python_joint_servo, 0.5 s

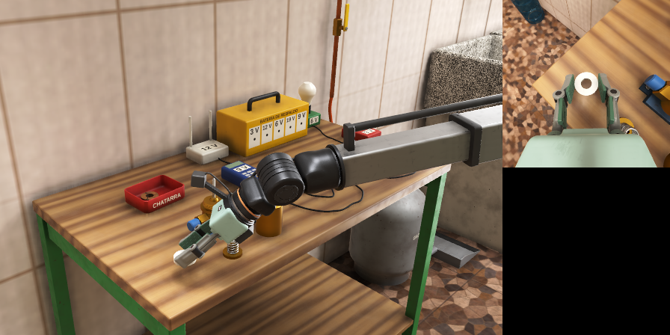R joints -60 83 231 230 -20 -39 -153, 627 908 50, 53 50 -68, 69 -73 0, 41. Torso joints 585. Camera -34 1407 602, 64 -64 -42, -70 -71 2
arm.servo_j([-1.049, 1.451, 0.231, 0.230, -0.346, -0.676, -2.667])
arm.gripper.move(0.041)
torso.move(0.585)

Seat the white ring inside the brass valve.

arm.servo_j([-1.006, 1.514, 0.216, 0.215, -0.338, -0.741, -2.678])
arm.gripper.move(0.031)
